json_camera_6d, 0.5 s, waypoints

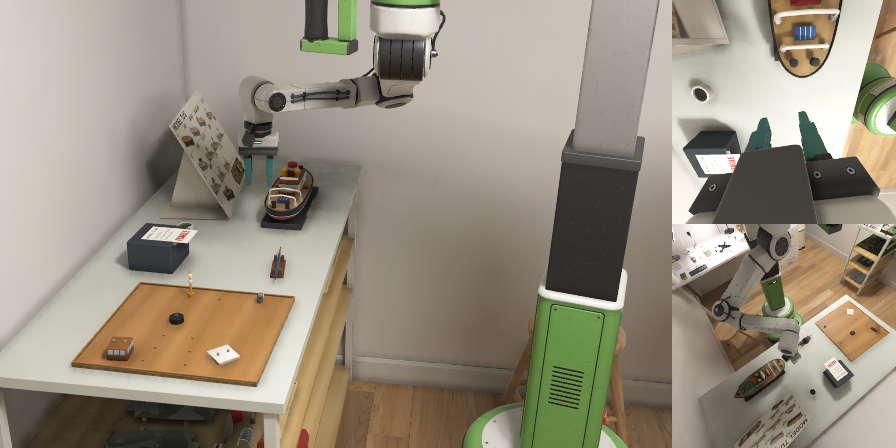R -192 -110 2031, -2 92 39, 100 2 1, 41. Base. Camera 1692, 2 -92 -39
{"arm": {"position": [-0.192, -0.110, 2.031], "rotation": [-0.002, -0.393, 0.920, 1.000, 0.015, 0.009], "gripper": 0.041}, "base": [0.000, 0.000, 0.000]}

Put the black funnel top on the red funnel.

{"arm": {"position": [-0.252, -0.034, 1.849], "rotation": [-0.127, -0.385, 0.914, 0.992, -0.030, 0.125], "gripper": 0.041}, "base": [0.000, 0.000, 0.000]}
